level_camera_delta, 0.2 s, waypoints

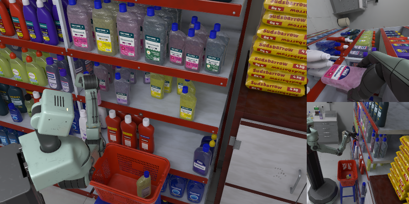R -364 1020 1381, 30 66 69, -92 0 40, 83, tips 21 9 149, 28 111 153, 6 111 150, -16 111 145. Base. Camera 2247, 0 64 77, 100 0 0

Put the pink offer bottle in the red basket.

R511526474499502500485t498529497i499492501m500485499r500500500 B500500500
